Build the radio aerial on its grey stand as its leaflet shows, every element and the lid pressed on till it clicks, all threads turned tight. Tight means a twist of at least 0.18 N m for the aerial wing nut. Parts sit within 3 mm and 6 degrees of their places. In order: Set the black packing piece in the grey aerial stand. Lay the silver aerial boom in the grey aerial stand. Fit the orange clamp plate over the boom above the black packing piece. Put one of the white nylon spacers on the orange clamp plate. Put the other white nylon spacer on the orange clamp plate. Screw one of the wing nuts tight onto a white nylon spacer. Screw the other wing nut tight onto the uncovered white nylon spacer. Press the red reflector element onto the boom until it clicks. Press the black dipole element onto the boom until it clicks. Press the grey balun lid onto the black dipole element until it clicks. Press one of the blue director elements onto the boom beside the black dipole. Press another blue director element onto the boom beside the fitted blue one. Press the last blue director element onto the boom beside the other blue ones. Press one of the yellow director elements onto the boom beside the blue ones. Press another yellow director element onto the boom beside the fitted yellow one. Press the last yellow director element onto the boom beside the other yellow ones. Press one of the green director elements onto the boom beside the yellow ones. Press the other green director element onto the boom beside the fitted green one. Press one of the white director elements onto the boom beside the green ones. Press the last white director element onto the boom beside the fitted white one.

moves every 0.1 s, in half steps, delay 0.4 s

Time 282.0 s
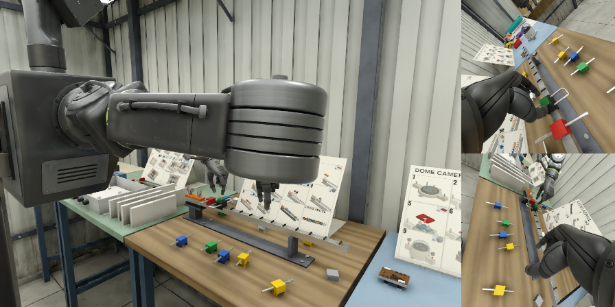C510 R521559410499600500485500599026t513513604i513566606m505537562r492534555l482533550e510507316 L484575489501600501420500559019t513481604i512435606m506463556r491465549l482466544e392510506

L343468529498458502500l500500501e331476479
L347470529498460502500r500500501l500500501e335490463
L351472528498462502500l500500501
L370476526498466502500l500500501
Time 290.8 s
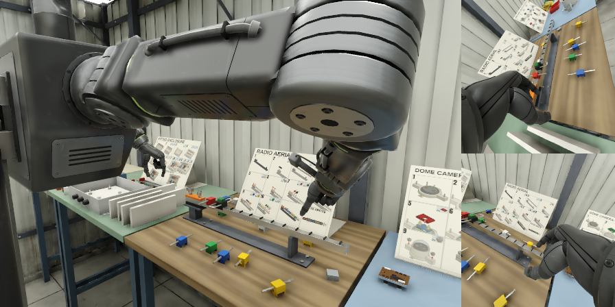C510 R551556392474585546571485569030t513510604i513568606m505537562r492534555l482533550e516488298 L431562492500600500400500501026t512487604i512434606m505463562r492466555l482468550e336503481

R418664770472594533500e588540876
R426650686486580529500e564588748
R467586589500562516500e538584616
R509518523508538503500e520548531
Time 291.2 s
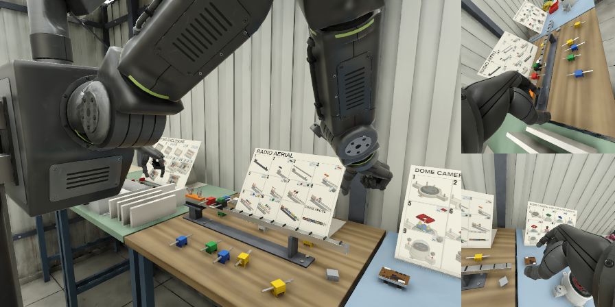C510 R569546402503589545597487520030t513510604i513568606m505537563r492534555l482533550e520457334 L430562490500600500400500501026t512487604i512434606m505463562r492466555l482468550e336504481

R516502504508524499500e514532514
R512502503504514499500e509522509
R507504509
hold
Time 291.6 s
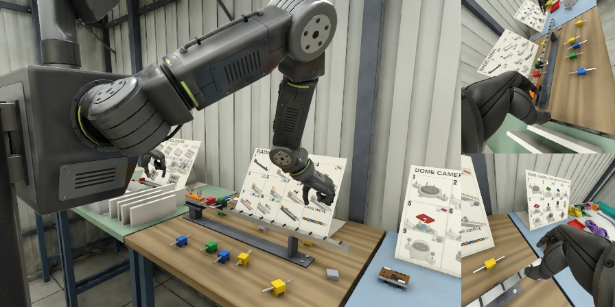C510 R561566427508592538598500479030t513510604i513568606m505537563r492534555l482533550e528469366 L430562492500600500400500501026t512487604i512434606m505463562r492466555l482468550e335504481

hold
R499498496502500500500
hold
R499498494
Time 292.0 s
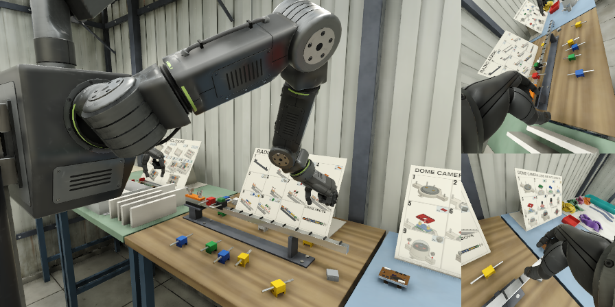C510 R563567428511592539596500473030t513510604i513568606m505537563r492534555l482533550e529472367 L430562492500600500400500501026t512487604i512434606m505463562r492466555l482468550e335504481

B493495500
B482486500
B473478500
B471476500
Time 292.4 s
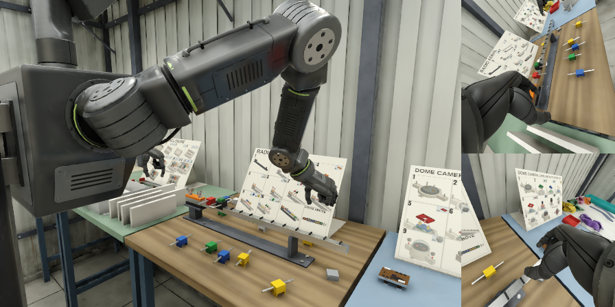C510 R563567428511591539596500473030t513510604i513568606m505537563r492534555l482533550e530472366 L430562491500600500400500501026t512487604i512434606m505463562r492466555l482468550e335504481

B477481500
hold
hold
hold
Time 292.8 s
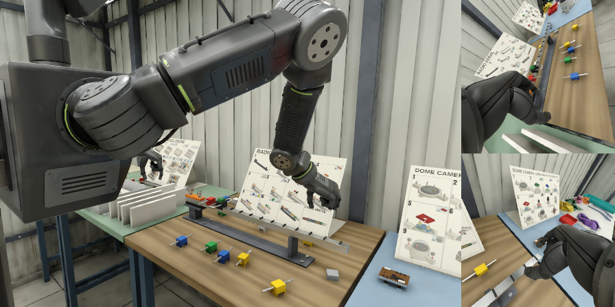C510 R562566416511591539596500473030t513510604i513568606m505537563r492534555l482533550e529472354 L430562480500600500400500501026t512487604i512434606m505463562r492466555l482468550e334504469

hold
hold
hold
hold
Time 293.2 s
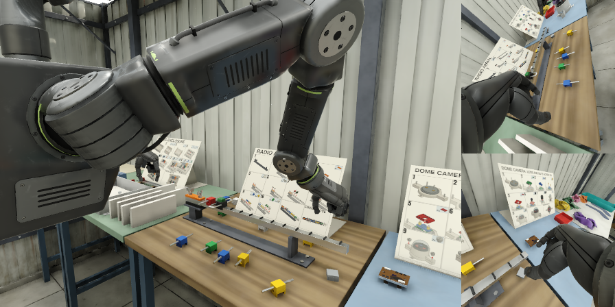C510 R563567413511591539596500473030t513510604i513568606m505537563r492534555l482533550e529472352 L430562477500600500400500501026t512487604i512434606m505463562r492466555l482468550e335504466

hold
hold
hold
hold
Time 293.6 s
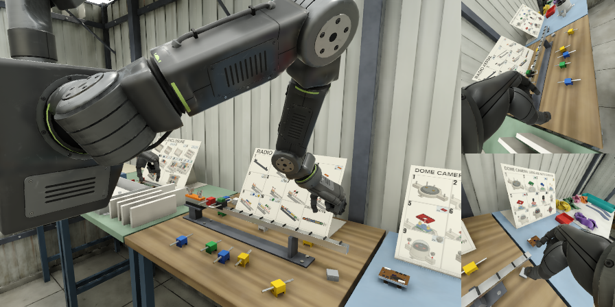C510 R562566412511591540596500473030t513510604i513568606m505537563r492534555l482533550e529472351 L430561475500600500400500501026t512487604i512434606m505463562r492466555l482468550e335504466

hold
hold
hold
hold
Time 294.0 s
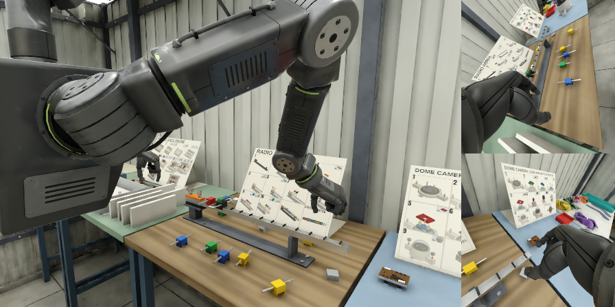C510 R563567413511591539596500473030t513510604i513568606m505537563r492534555l482533550e529472351 L430562477500600500400500501026t512487604i512434606m505463562r492466555l482468550e335504466

hold
hold
hold
R500498496
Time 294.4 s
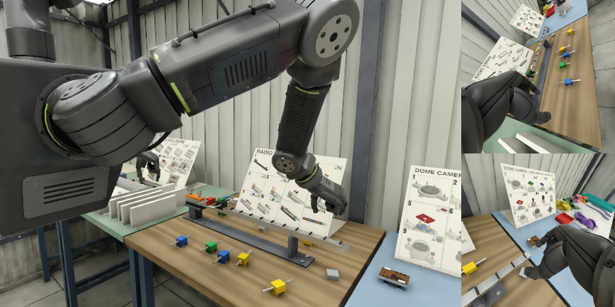C510 R563567413511591539596500473030t513510604i513568606m505537563r492534555l482533550e529472351 L430562476500600500400500501026t512487604i512434606m505463562r492466555l482468550e335504466

R507492491498500498500
R518482482496500498500
R532468468495500495500
R544454451493500493500e498482449
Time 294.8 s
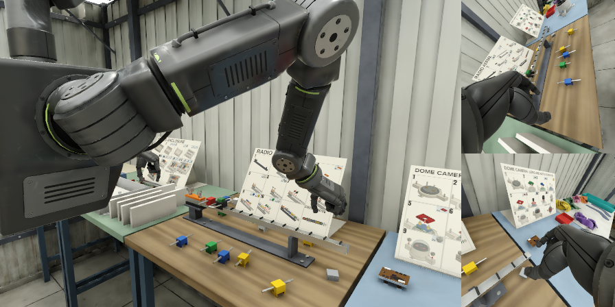C510 R562567413511591539596500473030t513510604i513568606m505537563r492534555l482533550e529472351 L430562476500600500400500501026t512487604i512434606m505463562r492466555l482468550e335504466

R553444432489500491500e497476431
R559436417485498492500e495478415
R561432403483498492500e490478404
R558434392482496496500e487488392
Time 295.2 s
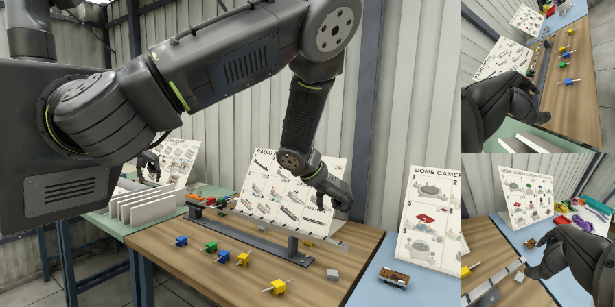C510 R567562408513592537596497474030t513510604i513568606m505537563r492534555l482533550e529469346 L430562476500600500400500501026t512487604i512434606m505463562r492466555l482468550e335504466

R549440383482494498500e483498381
R537452382483490504500e480514372
R522468386485484508500e478530370
R504486400486476512500e477552374
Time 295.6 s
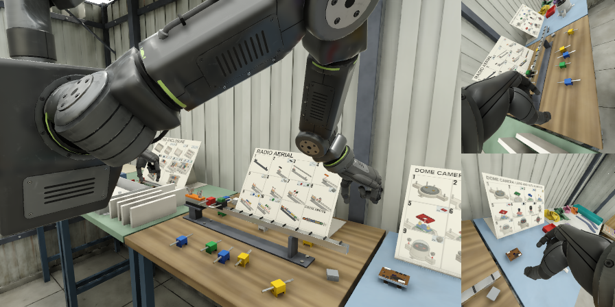C510 R578551393517594528597490476030t513510604i513568606m505537563r492534555l482533550e527466330 L430562476500600500400500501026t512487604i512434606m505463562r492466555l482468550e335504466

R490506420490468517500e480570385
R477532441493460521500e482588399
R469552454497458526500e486594418
R466562468499456524500e490592438
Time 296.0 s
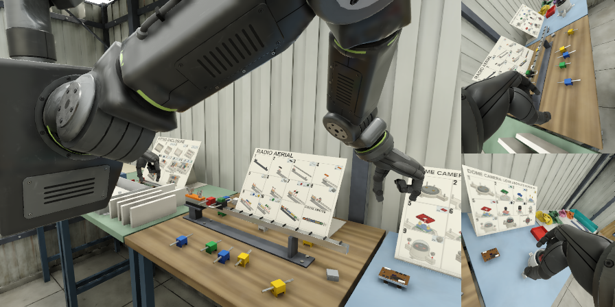C510 R583544373511597521599493485030t513510604i513568606m505537563r492534555l482533550e523470306 L430562476500600500400500501026t512487604i512434606m505463562r492466555l482468550e335504466

R464560483499454522500e493584457
R459558507500448518500e501582476
R452552530500440514500e509584491
R447546554503434510500e518580504
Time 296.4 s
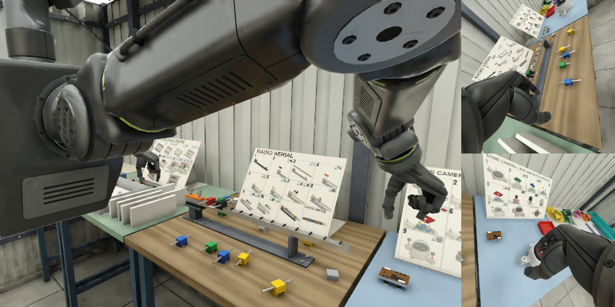C510 R578552363492598519599506509030t513510604i513568606m505537563r492534555l482533550e520485291 L430562476500600500400500501026t512487604i512434606m505463562r492466555l482468550e335504466

R445534572505430505500e524570521
R443524586506426501500e526562533
R444512590509424495500e531552540
R446500592507424491500e533542546
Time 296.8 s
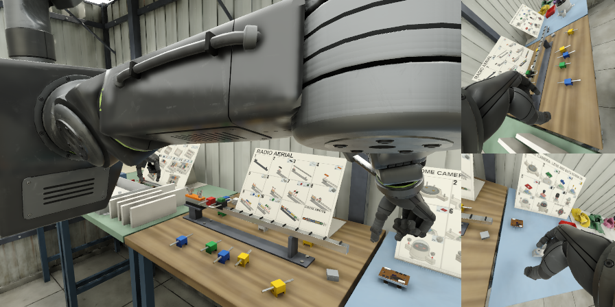C510 R570561367477596514590515541030t513510604i513568606m505537563r492534555l482533550e521499288 L430562476500600500400500501026t512487604i512434606m505463562r492466555l482468550e335504466

R449492588508426487500
R453482583508428483500e532518554
R460478576506434481500e530496552
R466472566507438479500e528474552 Le502502500
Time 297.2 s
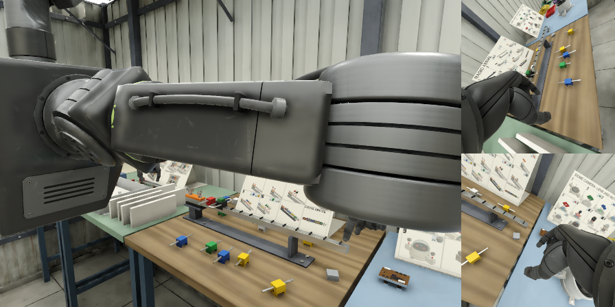C510 R561565382473596507563512577030t513510604i513568606m505537563r492534555l482533550e525508294 L430562476500600500400500501026t512487604i512434606m505463562r492466555l482468550e335503466

R473470557505446476500e524470547
R478472546505452478500e519472541 Le502504500
R481474536502460480500e516478534
R486478529502466484500e512480530 Le502504500
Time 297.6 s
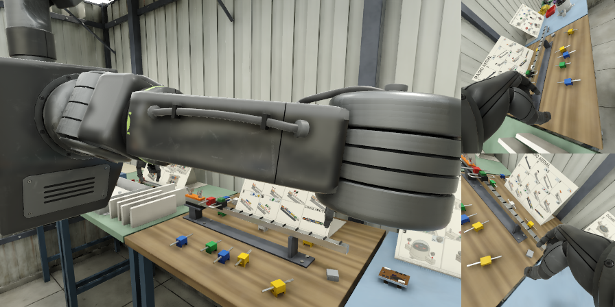C510 R554562396483598501528504596030t513510604i513568606m505537563r492534555l482533550e531509303 L430562476500600500400500501026t512487604i512434606m505463562r492466555l482468550e335503466

R489480521502474486500e509482523 Le502504500
R494486513501480490500e505488521
R495490507501488494500e504492513
hold
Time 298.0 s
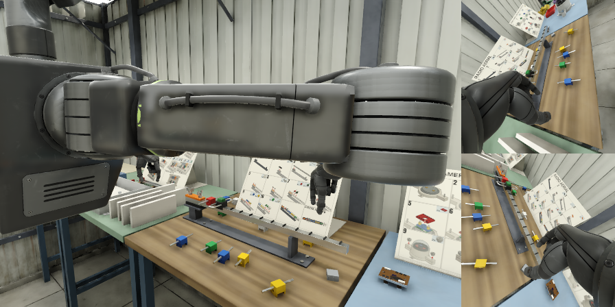C510 R551558403495600500502500600030t513510604i513568606m505537563r492534555l482533550e533505309 L430562476500600500400500501026t512487604i512434606m505463562r492466555l482468550e335504466

hold
hold
hold
R498498498500510502500 L511514491500508500500t500501500i500499500
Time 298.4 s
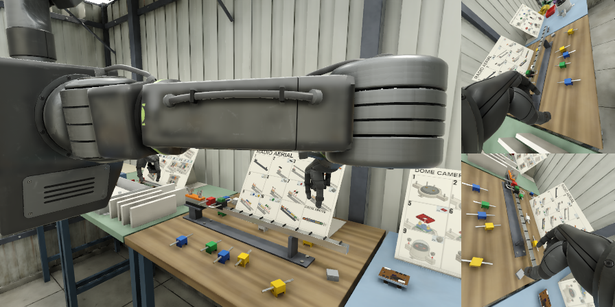C510 R550556405500600500493500600030t513510604i513568606m505537563r492534555l482533550e534503311 L430562476500600500400500501026t512487604i512434606m505463562r492466555l482468550e335505466

R499498496500520504500 L525532481500518500500
R499498492501534506500 L544556469500530500500
R501500490501546508500 L559572461500538500500
R499500490502556512500 L574590453500548500500
R500498488504566515500 L583602446500554498500
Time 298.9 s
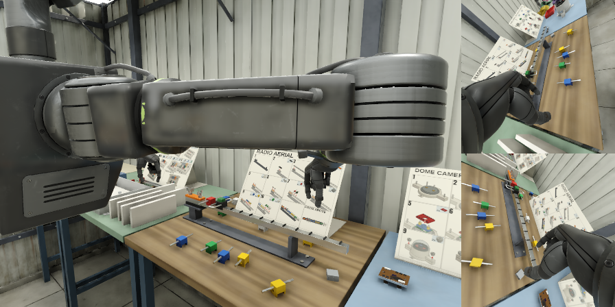C510 R550556405498600500497500600030t513510604i513568606m505537563r492534555l482533550e534503311 L432564475500600500400500505027t512487604i512433606m505463562r492466555l482468550e337505468

R500498486506570515500 L588610440500558498500
R500498486506572513500 L586608442500556498500e637552533
R498500484508572513500 L575598449502548498500
R498500486510574513500 L557586461502536498500
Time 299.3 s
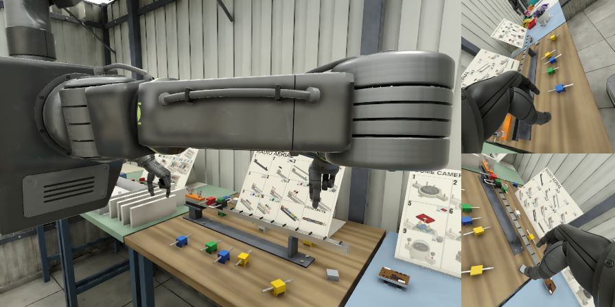C510 R550556404492600502528500596030t513510604i513568606m505537563r492534555l482533550e533503308 L444579468499600499405499531027t512488604i512433606m505463562r492466555l482468550e353508476

R500508488513574512500e498500498 L533566476500522498500
R503520494513574510500 L514550488
R510548503513572508500 L500530496500504498500
R518576514513572508500
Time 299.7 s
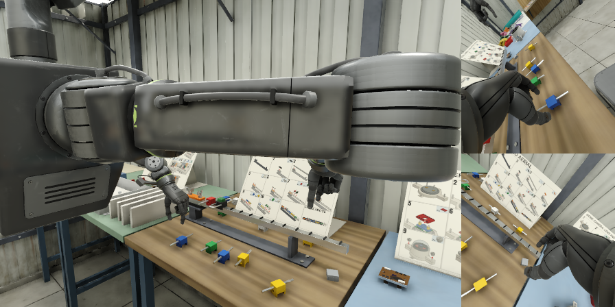C510 R550556402487599511566500575030t513510604i513568606m505537563r492534555l482533550e531504304 L457596459499600500418500558027t512488604i512433606m505463562r492466555l482468550e375517481

R527604526515572506500
R534624532516574504500e527544594
R538638535516574500500e523554606
R536638535516572498500
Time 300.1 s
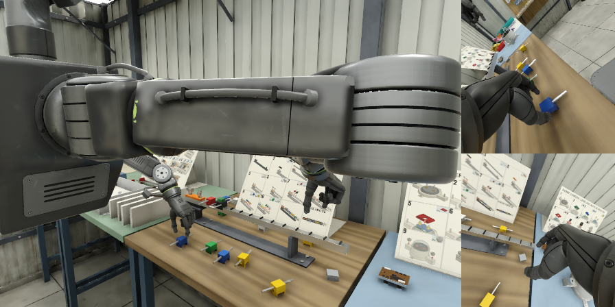C510 R552563402489596524591500540030t513510604i513568606m505537563r492534555l482533550e532506307 L459603458500600500421500562027t512488604i512433606m505463562r492466555l482468550e379522480

R530628532514562498500
R525612527512552498500
R522590517508534497500
R521570509504520499500
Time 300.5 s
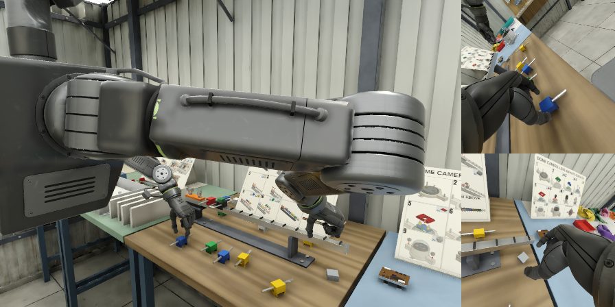C510 R559585408501594535600500498030t513510604i513568606m505537563r492534555l482533550e536514324 L459603458500600500421500562027t512488604i512433606m505463562r492466555l482468550e379522480

R526544503
R530524502
R522510501e499500512
Re501496510
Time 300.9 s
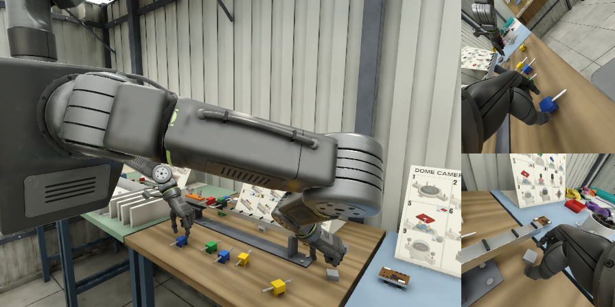C510 R564603412511591539597500475030t513510604i513568606m505537563r492534555l482533550e535525336 L459603458500600500421500562027t512488604i512433606m505463562r492466555l482468550e378522480

hold
hold
R498498498
hold
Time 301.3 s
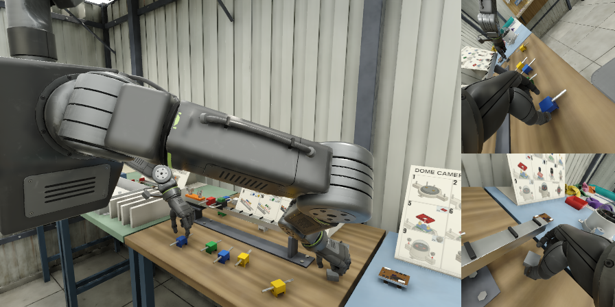C510 R568606413511591539596500473030t513510604i513568606m505537563r492534555l482533550e535526338 L459603458500600500421500562027t512488604i512433606m505463562r492466555l482468550e378522480

hold
R498508498t500506500i500495500
R499520496
R499526496500498498500
R498522498t500504500i500495500
Rt500504500i500494500
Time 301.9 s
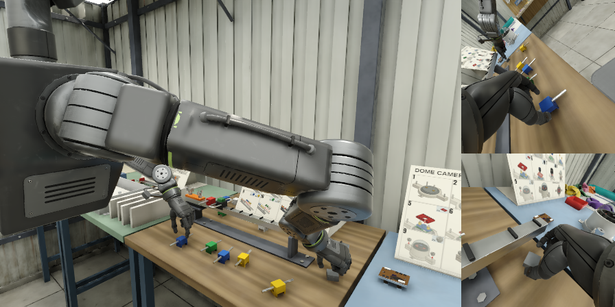C510 R568606413511591539596500473029t513510604i513568606m505537563r492534555l482533550e535526338 L459603458500600500421500562027t512488604i512433606m505463562r492466555l482468550e378522480

R498504498
Rt500504500i500494500
Rt500504500i500494500
Rt500499500i500498500
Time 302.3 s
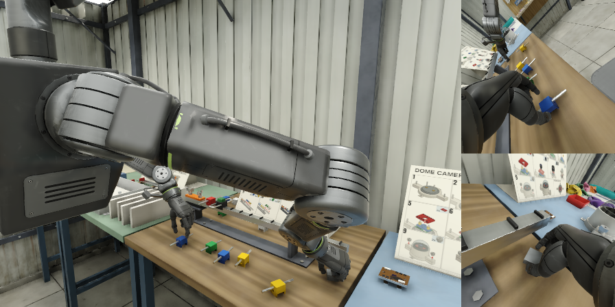C510 R568610413511591539597499474020t513517604i513561606m505537563r492534555l482533550e534528339 L459603458500600500421500562027t512488604i512433606m505463562r492466555l482468550e378522480

Rt500506499i500493498m500500499
R498500500t501514497i502486496m500500497r500500498l501500498
Rt501519495i502483494
Rm500500497r500500497
R498496498t501519495i502482494m500500497l501500498
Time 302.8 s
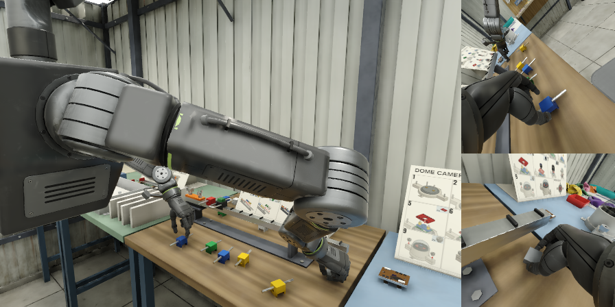C510 R568610412511591539597499474016t513518605i513557606m505537562r492534555l482533550e534528339 L459603458500600500421500562027t512488604i512433606m505463562r492466555l482468550e378522480

R494480497r500500498
R486464498m500500497r500500498l500500498
R465456504500498500500
R444454511500492500500m500500497r500500498l500500498
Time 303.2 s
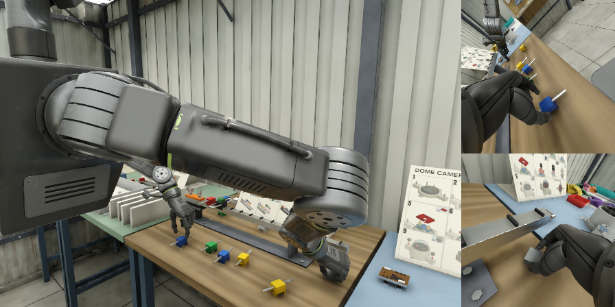C510 R568611412511591539597499474014t513520604i512556605m505537559r492534553l482533548e534529339 L459603458500600500421500562027t512488604i512433606m505463562r492466555l482468550e378522480

R424444525500482500500e506476499
R413430537500474500500m500500498r500500498l500501498e508470503
R403420550500468500500e509464511
R396414556500464500500
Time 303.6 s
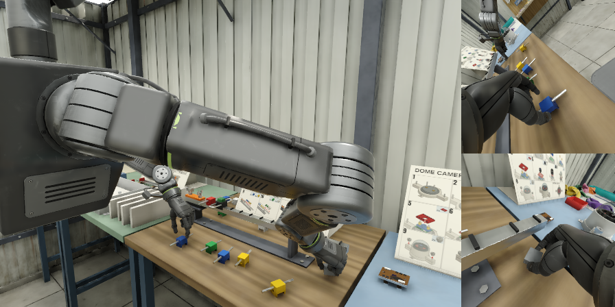C510 R564604413511591540597499475014t513519604i512555605m505537556r492534551l482533546e535526337 L459603458500600500421500562027t512488604i512433606m505463562r492466555l482468550e378522480

R394410559500462500500m500501499r500501499l500501499
R394410561500460502500
R394418571500460502500e502470547
R395430582500458500500e498474564
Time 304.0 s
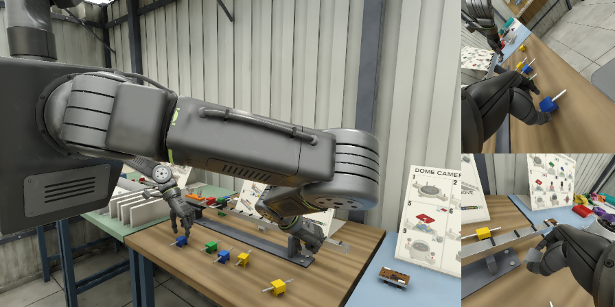C510 R548591421504591541600499492014t513519604i512555605m505537554r492534549l482534544e536521338 L459603458500600500421500562027t512488604i512433606m505463562r492466555l482468550e378522480

R401452598500456500500r500501499e489482587
R405470611500454500500e482490597
R412484620500454500500e475494600
R416492625500454500500e467500603
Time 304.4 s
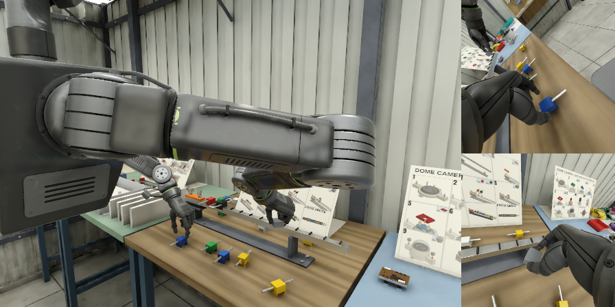C510 R529577433494591540599499516015t513519604i512555605m505538553r492534548l482535543e537516345 L459603458500600500421500562027t512488604i512433606m505463562r492466555l482468550e378522480

R420496627502454500500e459504602
R420498627502454500500e451504603
R422500623502454500500e445502598
R425500618502456500500e440500595
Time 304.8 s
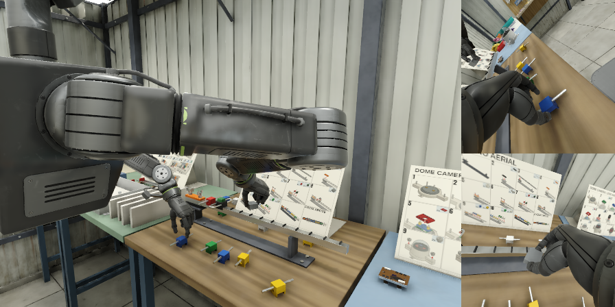C510 R514574453484592537591499542015t513519604i512555605m505538553r492535547l482535543e533514362 L459603458500600500421500562027t512488604i512433606m505463562r492466555l482468550e378522480

R435502605502462500500
R445504586502470500500
R465512556502480500500
R480520530502488500500
